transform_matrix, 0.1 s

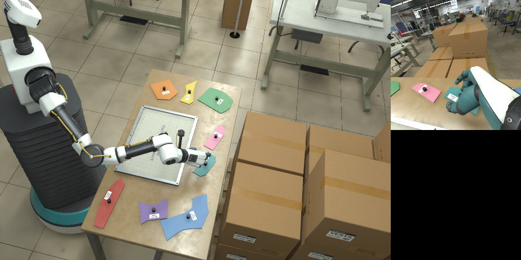R 571 -575 105, 54 49 -68, 67 -74 0, 34, tips 15 13 125, 16 79 126, 6 44 75, -10 40 67, -21 39 59. Base. Camera -11 -1381 1517, 34 52 -78, 88 -47 8
matrix: 0.505 0.670 0.544 0.571 0.454 -0.743 0.492 -0.575 0.734 -0.002 -0.679 0.105; gripper: 0.034; thumb: 0.015 0.013 0.125; index: 0.016 0.079 0.126; middle: 0.006 0.044 0.075; ring: -0.010 0.040 0.067; little: -0.021 0.039 0.059
base: 0.000 0.000 0.000

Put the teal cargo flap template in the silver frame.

matrix: 0.506 0.668 0.546 0.578 0.454 -0.744 0.490 -0.585 0.733 0.000 -0.680 0.105; gripper: 0.025; thumb: 0.015 0.019 0.125; index: 0.016 0.075 0.126; ring: -0.010 0.039 0.067; little: -0.022 0.038 0.060
